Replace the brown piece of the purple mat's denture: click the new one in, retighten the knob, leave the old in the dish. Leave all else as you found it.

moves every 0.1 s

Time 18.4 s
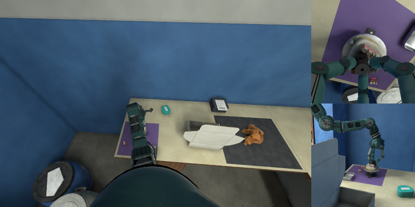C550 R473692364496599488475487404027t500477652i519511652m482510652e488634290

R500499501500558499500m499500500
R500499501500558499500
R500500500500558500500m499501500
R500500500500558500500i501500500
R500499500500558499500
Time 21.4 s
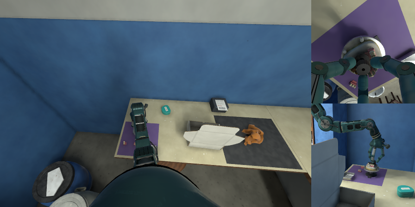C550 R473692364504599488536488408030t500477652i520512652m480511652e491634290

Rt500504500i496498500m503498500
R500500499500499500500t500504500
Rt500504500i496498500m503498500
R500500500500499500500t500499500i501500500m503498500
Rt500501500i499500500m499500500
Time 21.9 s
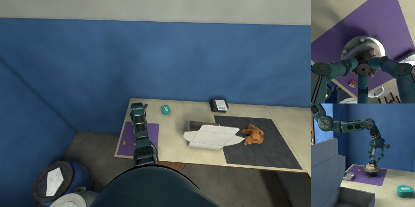C550 R473692364504599489538488408023t500480653i517510653m483510652e491634290

R500500499500496500500t500505498i493496497m505497498
R500500499500477500500t500510496i488493494m510494495
R500500499500456500500t500506498i492496497m507496497
R499500499500445500500t500508497i492495496m507496497
R499500499500442500500t500509496i490495495m508495495
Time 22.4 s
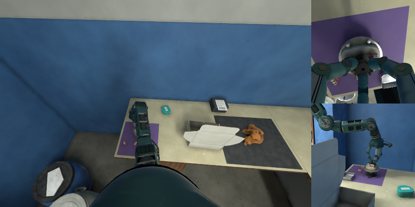C550 R473692364510599493579487440021t500481652i516509652m484509652e492633292

R500500499500442500500t500510496i489493494m510494495
R500500499499442500500t500511495i487492493m512493494
R500499499499442500500t500512494i485492492m513492493
R501499499499442501500i485491492
R501499499499442501500t500512494
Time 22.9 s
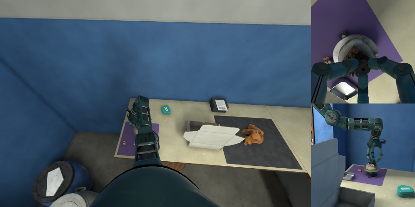C550 R473692364511599505590488541020t500482652i516509652m485509651e492624303

R501499500500442500500
R501499500500442500500
R501499500500442500500
R501499500500442500500
R501499500500442499500
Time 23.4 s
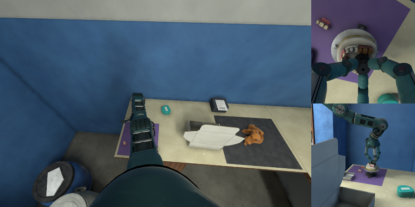C550 R473692364500599513508487599019t500482652i516509652m485509651e487612313

R500499500500442499500
R500499500500442500500
R500499501500442500500
R500499501500441499500
R500499501500442499500
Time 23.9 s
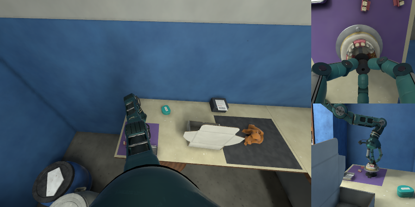C550 R473692364490599508423487563019t500482652i516509652m485509651e482616308

R500499501500442500500
R500500501500442500500
R500500500501442500500
R499499500501442500500
R499499500500442500500
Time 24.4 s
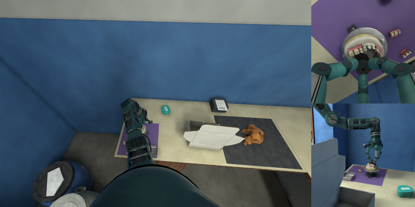C550 R473692364489599494413488453019t500482652i515509652m485509651e484628297

R499500500500442500500
R499500500500442501500
R499499500500442501500
R499500500501446501500
R500500500501466500500
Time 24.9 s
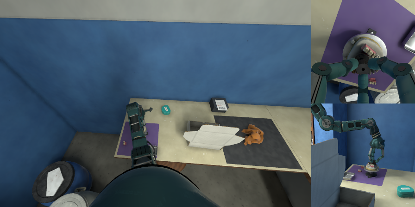C550 R473692364500599487497487401019t500482652i516509652m485509651e489634290

R500499500501487500500
hold
Rt500508497i490494495m508494496
Rt500506497i492496496m506496497
Rt500502499i497498499m502498499
R500500500499501500500t500500499i501500500m500500499
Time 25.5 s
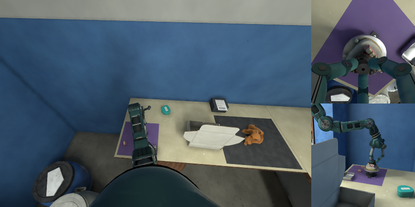C550 R473692364501599488508488401021t500481652i516509652m484509652e489634289

Rt500499500m499500500
R500500500500504500500t500499500i501501500m499501500
R501500499500523500500t500498500i501501500m499501500
R501500499500544500500
R501500500500555500500
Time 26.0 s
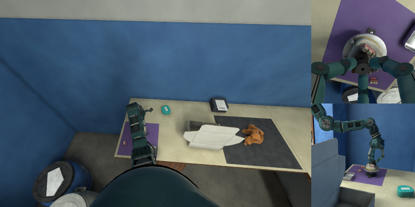C550 R473692364497599488475487404026t500478652i518510653m482510652e488633290

R500500500500558500500
R500500500500558499500i501501499m499501500
R500500500500558499500
R500500500500558499500t500499500i501501500
R500500500500558500500m499501501
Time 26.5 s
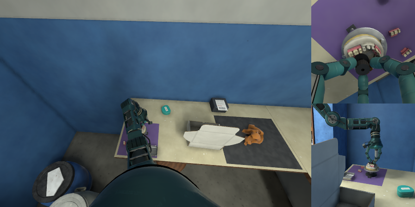C550 R473692364488599496407488465027t500478652i519511652m481511652e483626299

R500499500500558500500
R500499499500558500500
R500499499499558500500
R500500500499558500500t500499501
R500499500500558500500
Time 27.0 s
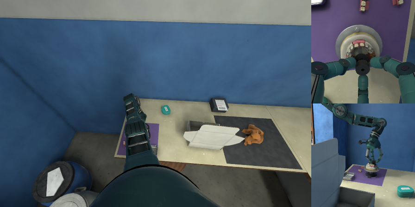C550 R473692364492599509432488573029t500477652i520511652m480512653e483613311

R500499499500558500500
R500500500500558500500
R500499501500558500500
R500500500500558501500
R500501500500558501500
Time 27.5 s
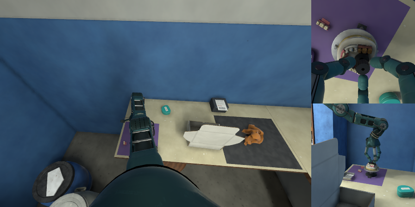C550 R473692364504599512531488594030t500476653i520511652m480512653e488613312

R500501500500558500500
R500500501501558500500
R500500501501558500500
R500500500501558500500
R500500500500558500500
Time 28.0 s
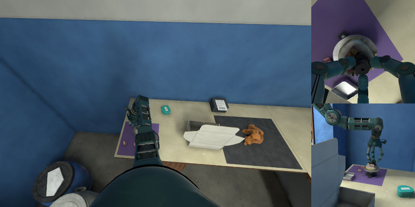C550 R473692364513599502598487518030t500476653i520511652m480512653e492626301

R500500500500558501500
R500500501501558500500
R500501500501558500500
R500500500501558500500
R500500500501554500500
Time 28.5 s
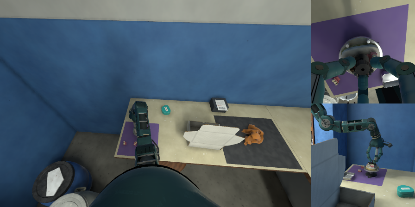C550 R473692364508599491571488430030t500476653i520511652m480512653e492633291

R500500500501534500500
R500500500500513500500
hold
hold
hold
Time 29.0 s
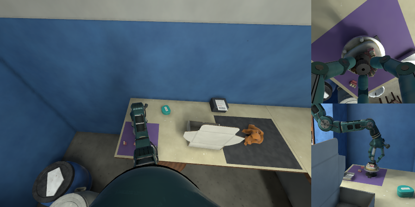C550 R473692364504599489536488408030t500476653i520511652m480512653e491634290

hold
R499501499
R500501499
hold
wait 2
Rt500506500i496498500m505497500
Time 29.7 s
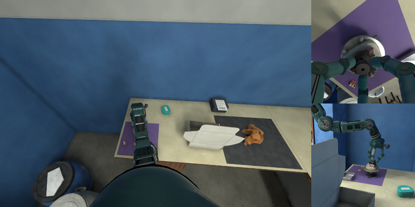C550 R473692364504599489537488408030t500477653i520511652m480511653e491634290

R500500500500499499500
Rt500506500i496498500m505497500
R500500499500499500500t500501499i496498500m501499499
R500500499t500505497i496498498m505497497
R500500499500496500500t500510495i490494494m511494494
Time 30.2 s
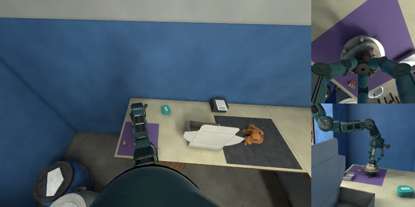C550 R473692364505599489538488408022t500480653i516509653m484509652e491634290

R499500499500477500500t500515493i485491491m516491491
R499500499499456500500t500515493i485491491m516490491
R499500499499445500500
R500499499500442501500
R500499498500442501500t500514494
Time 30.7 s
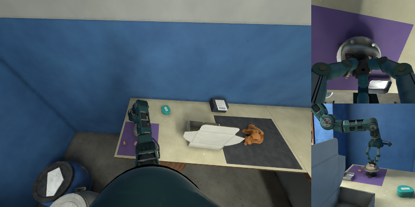C550 R473692364512599496594488469019t500481652i516509652m485509652e493631294

R500499499500442501500
R500499499499442500500
R500499499499442500500
R500499499499442500500
R500499499500442500500
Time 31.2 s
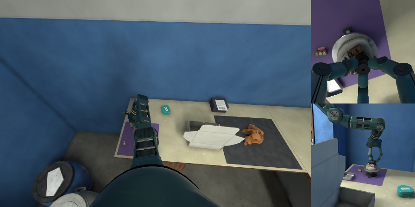C550 R473692364509599508573488567019t500482652i516509652m485509652e491621306

R500499499500442500500
R500499499499442500500
R500499499499442500500
R500499499500441500500
R500499499500442500500
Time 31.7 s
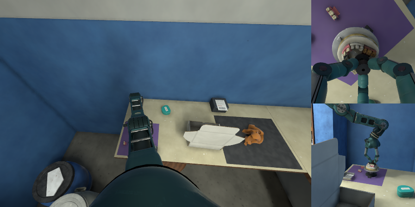C550 R473692364498599512486488598019t500482652i516509652m485509652e485611313

R500499499500442500500
R500499500500442499500
R500499500501442499500
R500499500501441500500
R500499500501442500500
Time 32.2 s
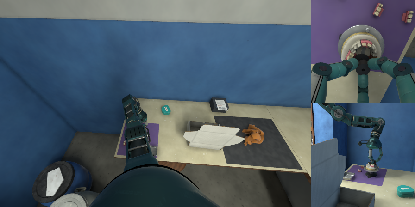C550 R473692364488599502404488526019t500482652i515509652m485509652e482619306

R500499500501442500500
R499499500501441500500
R499499500501441501500
R499499500501441501500
R499499499501442501500
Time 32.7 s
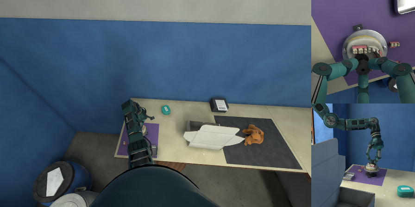C550 R473692364492599490431487428019t500482652i515509652m485509652e485629295

R499499499501442501500
R499500499501441501500
R499499499501445502500
R500499499502465502500
hold
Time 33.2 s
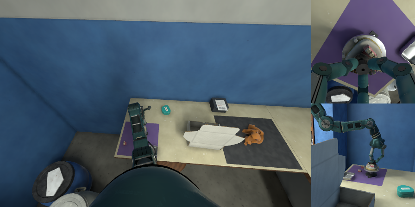C550 R473692364502599487507487401019t500482653i515509652m485509652e489634289

R500499500501498501500
hold
hold
R500499499500501501500t500511496i489493494m512493494
Rt500504498i496497498m504497498
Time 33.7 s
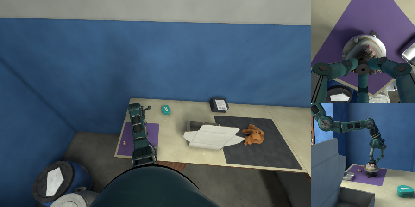C550 R473692364501599488508488401020t500481653i515509652m485509652e490634289

R500500499500501500500t500499500i501500500m499500500
R500500499500505500500i501501500m499501500
R500500499500524500500t500499500i502501500m499501500
R501500500500544500500t500498500i502501500m498501500
R501500500500555500500t500498499i502501500m498501500
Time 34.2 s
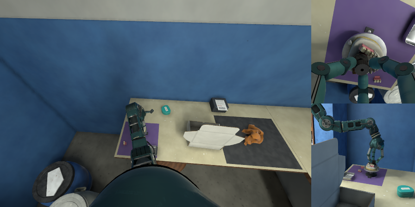C550 R473692364495599488465487407026t500478653i518510652m482510652e488634290

R500499500500558500500
R500499500500558499500
R500499500500558499500m499501500
R500500500500558499500i501501500
R500500500500558500500
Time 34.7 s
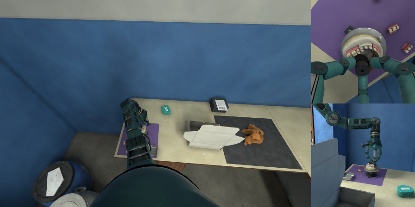C550 R473692364488599498402488486029t500477652i519511652m481511652e483626298

R500499500500558500500
R500499500500558500500
R500499500500557500500m499500500
R500500500499557500500
R500500500499558500500
